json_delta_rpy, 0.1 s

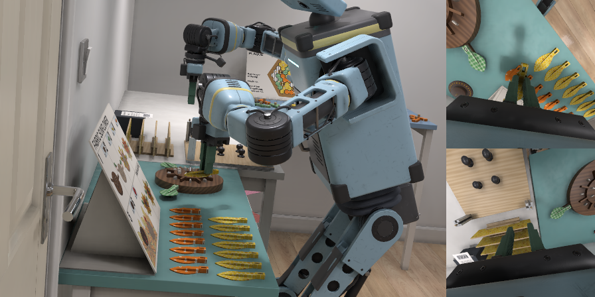R 404 -355 202, 0 0 -100, 1 100 0, 28. L 374 192 122, 0 0 -100, -50 87 0, 12. Base. Camera 513 1969 587, -10 -97 -22, -99 7 11

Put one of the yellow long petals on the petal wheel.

{"left": {"position": {"x": 3.4, "y": -19.5, "z": -3.6}, "rotation": {"roll": 0.0, "pitch": 0.1, "yaw": 8.6}, "grip": 0.06}}
